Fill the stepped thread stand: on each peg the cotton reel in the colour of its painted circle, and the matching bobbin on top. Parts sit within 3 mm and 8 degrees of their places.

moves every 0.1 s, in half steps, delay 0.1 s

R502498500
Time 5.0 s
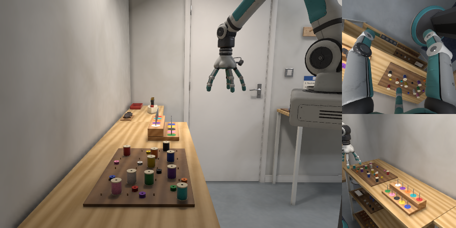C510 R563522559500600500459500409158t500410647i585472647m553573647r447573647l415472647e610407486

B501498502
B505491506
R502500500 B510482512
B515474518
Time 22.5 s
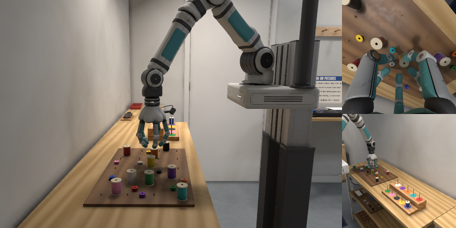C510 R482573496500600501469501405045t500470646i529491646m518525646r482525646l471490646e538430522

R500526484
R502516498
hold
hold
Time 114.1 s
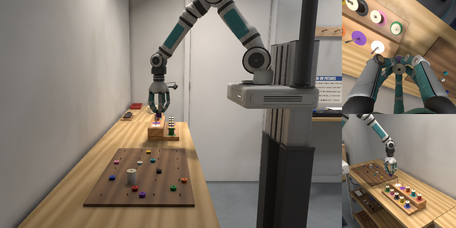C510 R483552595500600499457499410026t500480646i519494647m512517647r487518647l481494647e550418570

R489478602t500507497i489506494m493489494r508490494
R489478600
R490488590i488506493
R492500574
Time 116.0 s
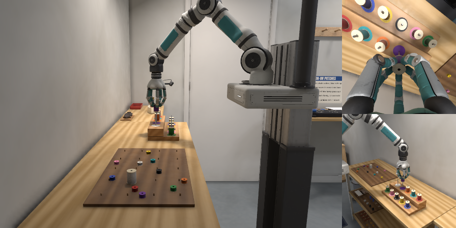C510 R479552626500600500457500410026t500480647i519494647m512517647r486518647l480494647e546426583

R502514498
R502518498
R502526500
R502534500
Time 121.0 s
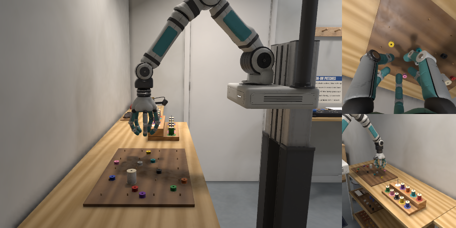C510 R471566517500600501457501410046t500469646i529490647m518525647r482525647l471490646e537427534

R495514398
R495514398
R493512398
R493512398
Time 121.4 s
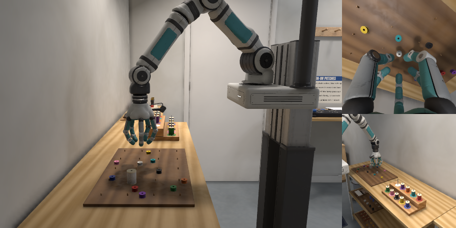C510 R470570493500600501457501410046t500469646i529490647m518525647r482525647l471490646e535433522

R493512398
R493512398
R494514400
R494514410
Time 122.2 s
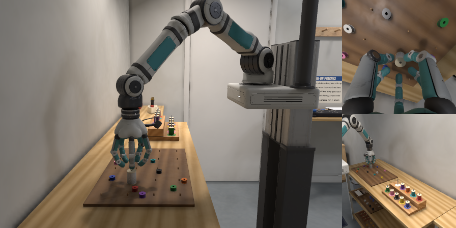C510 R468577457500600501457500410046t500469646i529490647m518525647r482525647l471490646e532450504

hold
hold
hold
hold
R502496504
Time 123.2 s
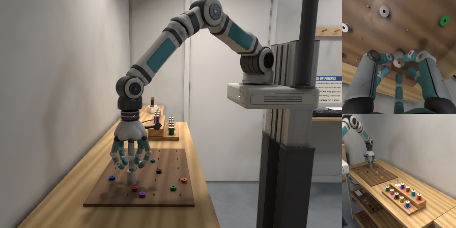C510 R468577458500600500457500410046t500469646i529490647m518525647r482525647l471490646e532450504

R504532502t500504500i495502500m497495499r503496500l504501500
R504530502t500504500m497495500r503496500
R502518502t500504500i495502500m497496500r503496500l504501500
R502508502t500504500i495502500m497497500r503496500l504502500
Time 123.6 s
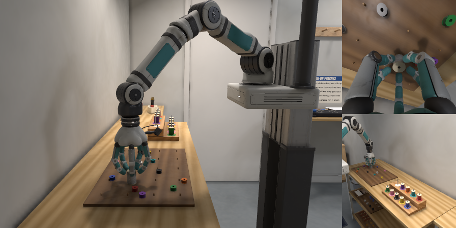C510 R468583458500600500457500410037t500473646i525492647m515521647r485521647l474491646e531454503

Rt500504500i495501500m497496500r503496500l504502500
R502498502t500504500i495502500m497496500r503496500l504502500
R502496504t500504500i495502500m497496500r503496500l504501500
R502480508t500499500i500500499m500500499r500500499l504501500
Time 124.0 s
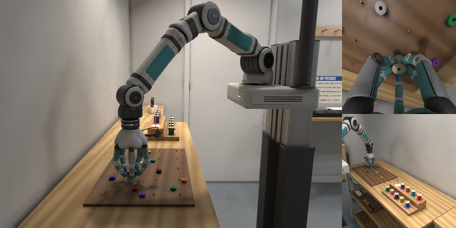C510 R468584458500600500457500410029t500477647i521493647m513518647r487518647l478493646e531454503

R502466516t500499500i500500499m500500499r500500499l505501500
R507464546t500505498i492502497m496494497r505493497l505502498
R508470576t500510496i486504494m492489494r508489494l510503494
R510474596m492489494r508489494l510503494
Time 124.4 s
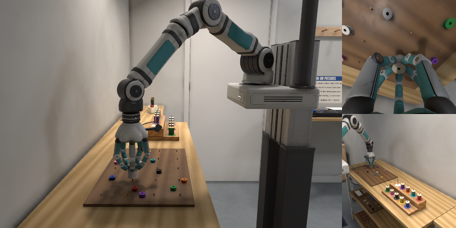C510 R468578465500600500457500410027t500477647i520493647m512517647r487517647l480494647e532445509

R511476604i487505494
R511478606
R511478606
R511478606
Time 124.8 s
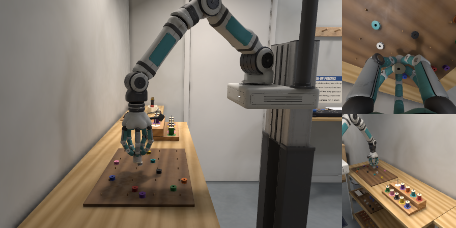C510 R470573487500600499457499410026t500478647i519494647m511517646r488517647l480493646e533435521

R511476606
R511476606i487504493m493489494r508489493l511504494
R513478606
R513478606
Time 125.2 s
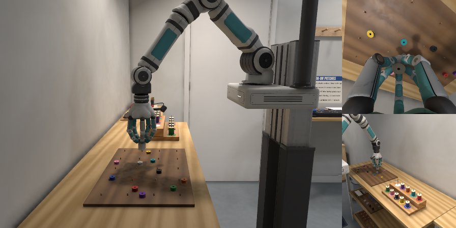C510 R472568511500600499457499410026t500478647i519493647m511517646r488517647l480493646e536428533

R511478606m494490495r507490495l509504495
R509478606t500509496i487505493m494489494r508489494l510504494
R511478606t500508496i488505493m494490494r507490494l510504495
R513478606t500509496i486505493m493488494r508488493l511504494
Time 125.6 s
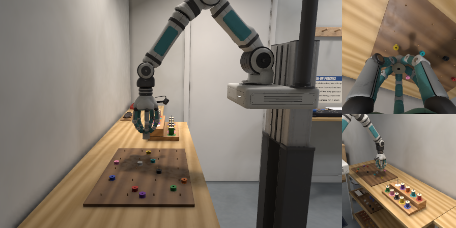C510 R473564534500600499457499410026t500478647i519493647m511517647r488517647l480493646e539423544

R511478606t500510495i486505492m493488493r509487492l512504494
R511478606t500511495i484506491m492487492r510486491l513505493
R511478606i483506491m491486492l514505493
R511478606
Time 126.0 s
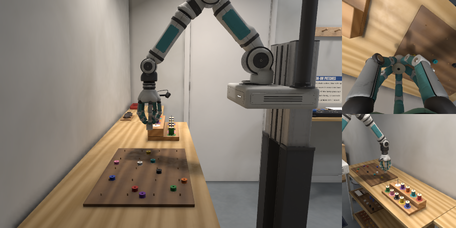C510 R475559558500600499457499410026t500478646i519493647m511516647r488516647l480493646e543420555

R511478606
R511478606r510485491
R511478604
R511478604
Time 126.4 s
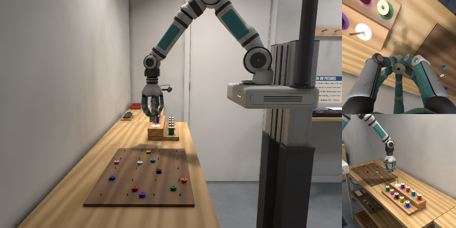C510 R477555582500600499457499410025t500478647i519493647m511516647r487516647l480493646e546419565

R511478602
R510482592t499510495i485506491m493487492r509487492l512505493
R508488578t499508496i488505493m495490494r507489494l509504495
R505498554
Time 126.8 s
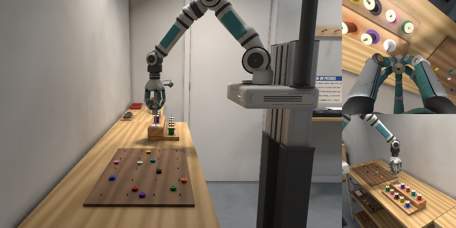C510 R479551603500600499457499410025t500478647i519493647m511516647r487516647l480493646e548420573

R505504532
R504504514t499509496i487505493m494489494r508489493l510504495
hold
hold
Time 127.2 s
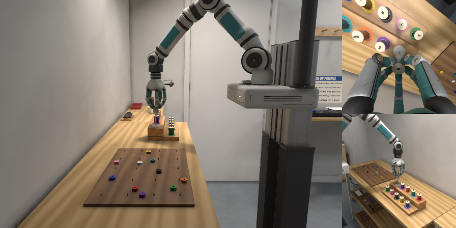C510 R479551609500600500457500410026t500478647i519493647m511516646r487516647l480493646e547421575

hold
hold
R502500498
R502500496
hold
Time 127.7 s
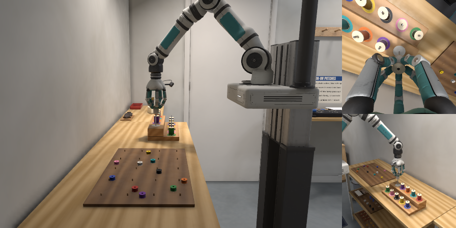C510 R479552609500600500457500410026t500478647i519493647m511516646r487516647l480493646e547421575

hold
hold
R500502500
R498508502
R500514500
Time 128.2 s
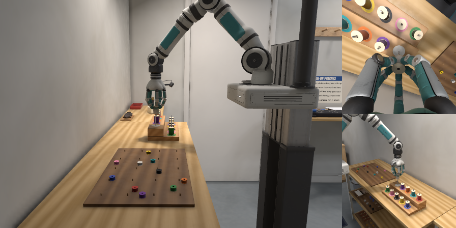C510 R479552609500600500457500410026t500478647i519493647m511516646r487516647l480493646e546422575

R502518500
R504526500
R504534500
R502540498
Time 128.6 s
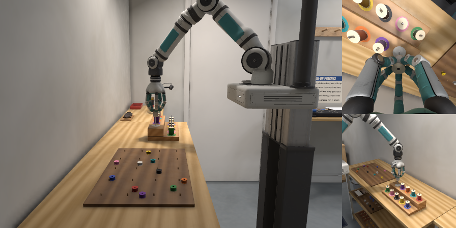C510 R479558609500600500457500410026t500478647i519493647m511516646r487516647l480493646e544425576

R502540498
R502534500
R502526500
R502516500
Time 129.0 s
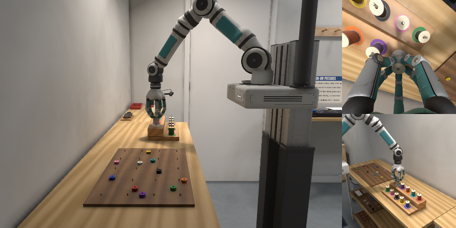C510 R479566609500600500457500410026t500478647i519493647m511516646r487516647l480493646e540428578

R502510500
Rt499509496m495488494r508488493l509504496
hold
hold
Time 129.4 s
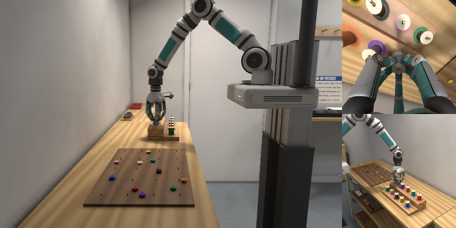C510 R479568609500600500457500410026t500478647i519493647m511516647r487516647l480493647e539429579

Rt499507497i490504495m496491496r506491495l507503497
Rt500502499i497501499m499497499r502497499l502501499
Rt500499500i501500500m500501500r500501500l499500500
hold
Rt500499500m500500499r499500500l499500500
Ri501500500m501500500r499500500
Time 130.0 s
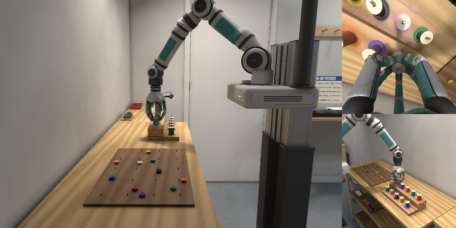C510 R479568609500600500457500410029t500476647i521493647m512518647r487518647l478493647e539429579

Rt500497500i503499500m502502500r498502500l497499500
Rt500494499i507498499m505506499r496506499l495498499
hold
Rt500498500i504499500m503504500r498504500
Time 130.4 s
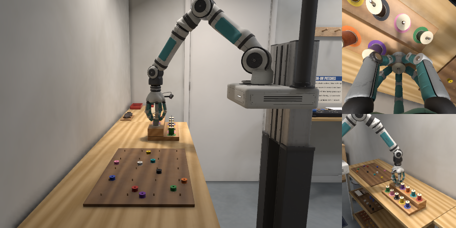C510 R479568609500600500457500410039t500471646i526491646m515522646r484522646l475491646e539429579

R502496500
R502480500
R502460498
R500440488m500499500r500499500
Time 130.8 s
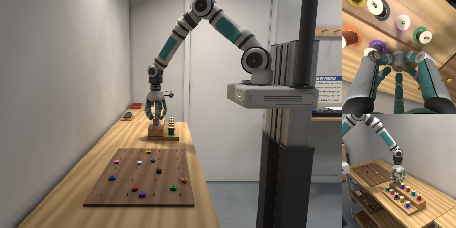C510 R479564609500600500457500410042t500471647i527491647m517524647r483524647l473491646e541427578

R497428472
R491438442500502500500
R484458418
R480484404500502498500
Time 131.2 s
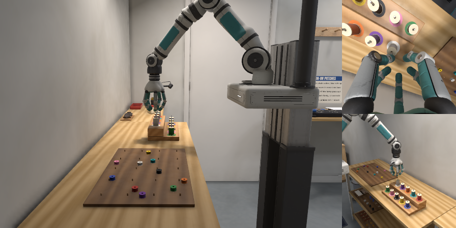C510 R477551597500600500456500410041t500471647i527491647m517523647r483523647l473491646e547420569

R480504400500504500500
R482516400498504500500
R484520402498504500500
R482524404500504500500
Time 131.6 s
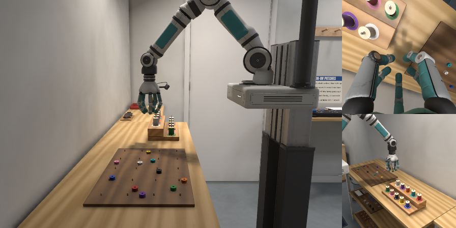C510 R472554574500600500453501412041t500471647i527491647m517523647r483523647l473491646e543420560

R482524404500504500500
R482524404498504500500
R482524404498504502500
R482524404498504502500
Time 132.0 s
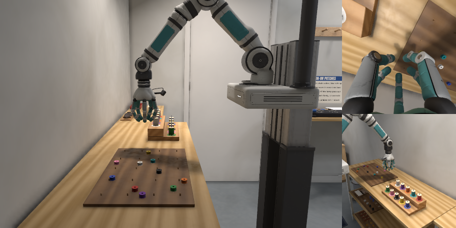C510 R468560553500600501450501413041t500471647i527491647m517523647r483523647l473491646e538424551

R480522402498504500500
R482524404498504500500
R482524404500504502500
R482524404500504502500
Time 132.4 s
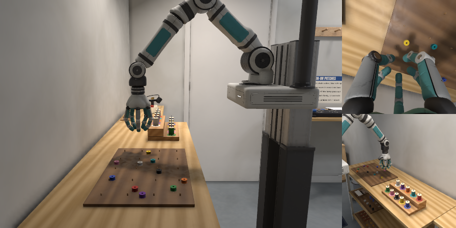C510 R463566530500600501447501415041t500471647i527491647m517523647r483523647l473491646e533429540

R482524404498504500500
R482524406498504500500
R482522406498504500500
R482522404498504500500
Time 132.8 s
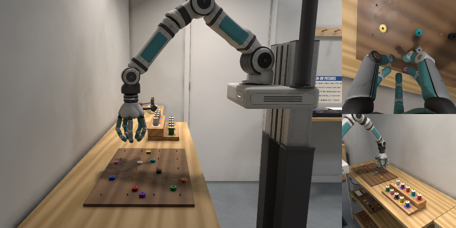C510 R459572509501600501445501417041t500471647i527491647m517523647r483523647l473491646e528437529

R482524404498504502500
R482524404500504502500
R482522404500504500500
R482522404498504500500
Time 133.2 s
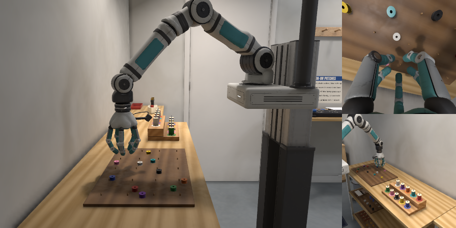C510 R454577486501600501442501419041t500471647i527491647m517523647r483523647l473491646e525448518

R482524408
R484522418498502502500
R486520430
R491518454
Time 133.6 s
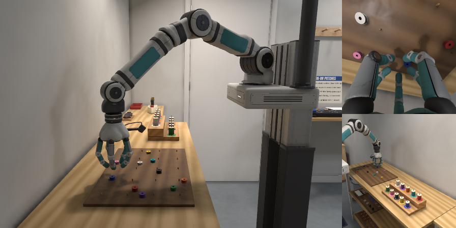C510 R451583467500600501441501420041t500471647i527491647m517523647r483523647l473491646e523461509

R495518476
R500510492
hold
R502496502
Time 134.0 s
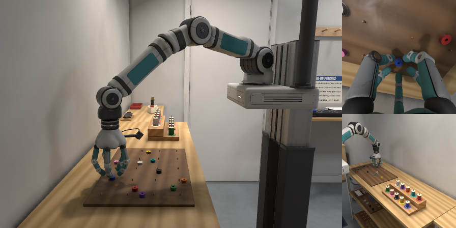C510 R450586464500600500441500420041t500471647i527491647m517523647r483523647l473491646e523465507

R502496502500502500500
hold
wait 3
R502496504
hold
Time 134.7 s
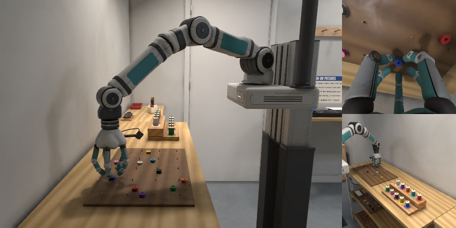C510 R450585464500600500440500420041t500471647i527491647m517523647r483523647l473491646e523465507

hold
R502498504
hold
hold
R502510502t500504500i496502500m498497500r503497500l502501501
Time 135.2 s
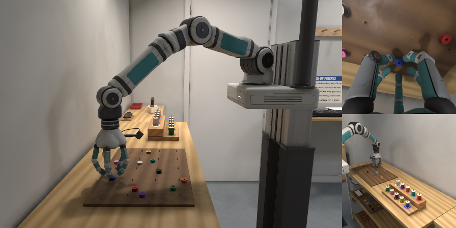C510 R450585464500600500440500420041t500471647i527491647m517523647r483523647l473491646e523465507

R504522502t500505500i494502500m497496500r504496500l504502501
R504522502t500505500m497496500r504495499l504502500
R502516502t500505500i494502500m497496500r504495500l506502500
Rt500505500i494502500m497496500r503495500l506502500
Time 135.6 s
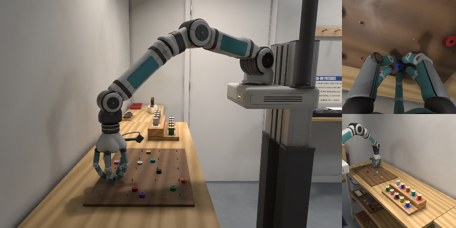C510 R450590464500600500440500420031t500476647i522493647m514519647r486519647l477492647e522469506

Rt500505500i494502500m497496500r503496500
R502500502t500505500i494502500m497496500r503495500l506502500
Rt500505500i494502500m497496500r503495500l506502500
Rt500505500i494502500m497496500r501499500l506502500
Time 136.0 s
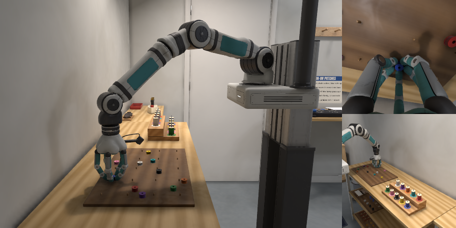C510 R450590464500600500440500420020t500482647i516495647m511515647r489514647l483494647e522469506

Rt500501500i499501499m497495500l506502499
Rt500503498i494502497m498497498r504495497l505501497
Rt500506496i490503494m495493495r507490494l509502494
Rt500508495i487504493m494492493r508489493l510503493
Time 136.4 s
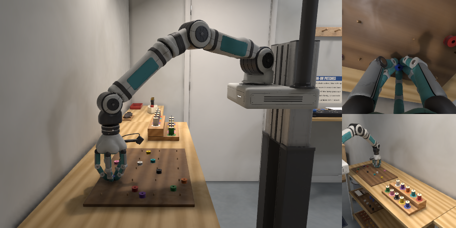C510 R450590464500600500440500420017t500484647i515495648m510513648r490514647l485495648e522469506

Rt500507496m494492494r507490494
R502498504i489504494l510503495
R504482508
R506468516
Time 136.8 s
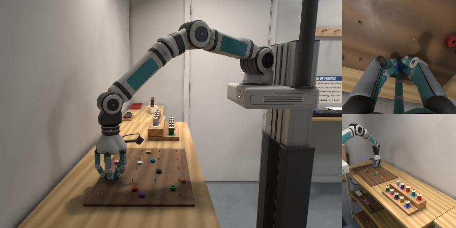C510 R450590464500600500440500420016t500485646i514495647m509513646r490513647l485495647e522467507

R513462544
R522468573
R524472593
R527476601
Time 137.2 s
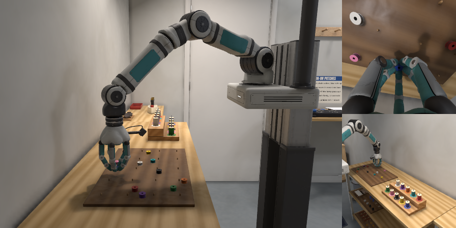C510 R453583476500600500440500420016t500484646i514495647m509513646r490513647l485495647e524454514

R529478603
R529476601
R529476601
R529478603
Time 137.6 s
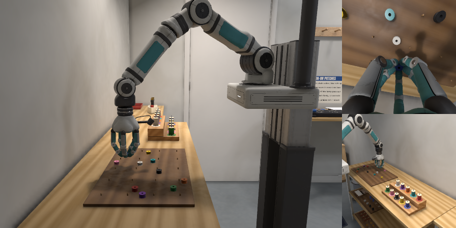C510 R458578499500600500440500420016t500484646i514495647m509513646r490513647l485495647e526442525

R529478603
R529476603
R529476603
R529478603
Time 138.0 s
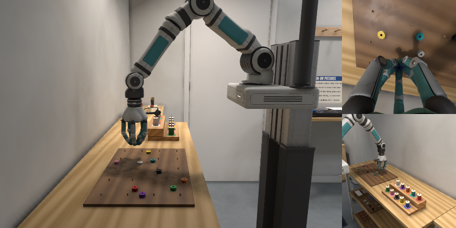C510 R464574522500600500440500420016t500484646i514495647m509513646r490513647l485495647e530433537

R529478601
R529476601i489505494
R529476603
R529478603
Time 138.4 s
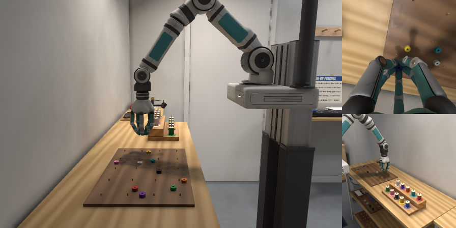C510 R470569544500600500440500420016t500485646i514495647m509513646r490513647l485495647e535426549

R527478603
R527478603
R529478601
R531478601
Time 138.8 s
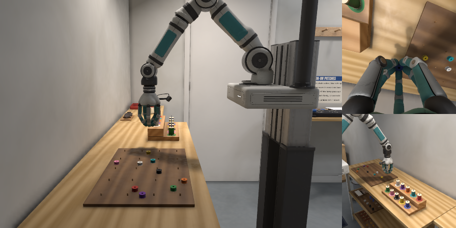C510 R476564568500600500440500420016t500485646i514495647m509513646r490513647l485495647e540423560

R529478603
R527478601
R527476601
R529476601
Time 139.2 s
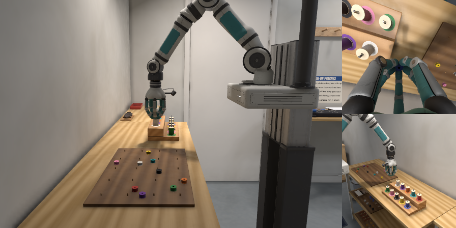C510 R481560590500600500440500420016t500485646i514495647m509513646r490513647l485495647e546420569

R529478601
R529478601
R529478601
R529478601
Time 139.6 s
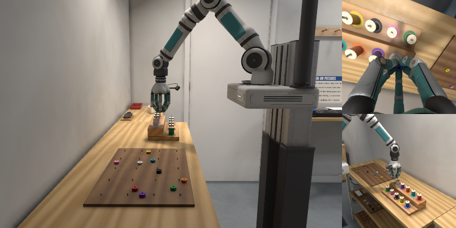C510 R487555613500600500440500420016t500485646i514495647m509513646r490513647l485495647e550421578

R529478601
R528478599
R527480601
R527484601
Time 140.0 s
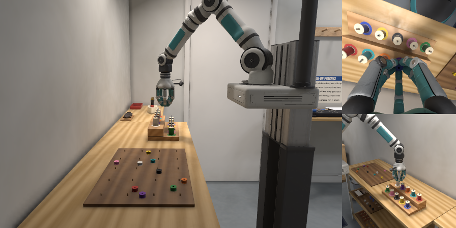C510 R493550636500600500440500420016t500485646i514495647m509513646r490513647l485495647e553423587

R529494601
R528506599
R526532589
R524554575
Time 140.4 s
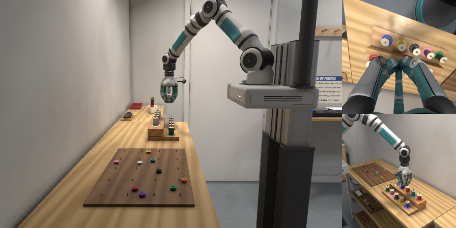C510 R498551659500600500440500420016t500485646i514495647m509513646r490513647l485495647e553431599

R515566552
R509568528
R506554510
R504536500
